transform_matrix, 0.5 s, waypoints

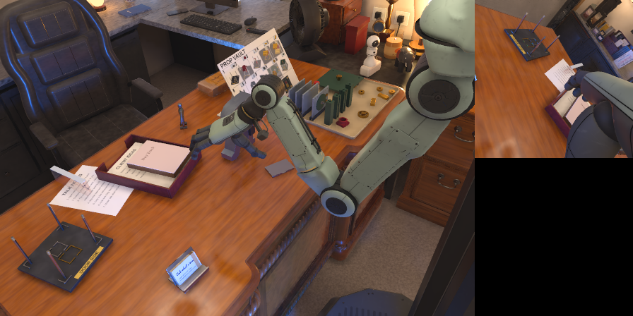R 562 -99 253, 2 -12 -99, 99 15 0, 115, tips 19 -44 126, 27 155 126, 5 156 127, -16 156 122. Base. Camera 266 708 983, 24 -72 -65, -97 -25 -8
matrix: -0.151 0.988 0.017 0.562 0.981 0.152 -0.122 -0.099 -0.123 -0.002 -0.992 0.253; gripper: 0.115; thumb: 0.019 -0.044 0.126; index: 0.027 0.155 0.126; middle: 0.005 0.156 0.127; ring: -0.016 0.156 0.122
base: 0.000 0.000 0.000

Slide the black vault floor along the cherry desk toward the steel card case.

matrix: -0.514 0.806 0.293 0.709 0.700 0.591 -0.401 0.010 -0.497 -0.001 -0.868 0.260; thumb: 0.020 -0.044 0.126; index: 0.027 0.155 0.127
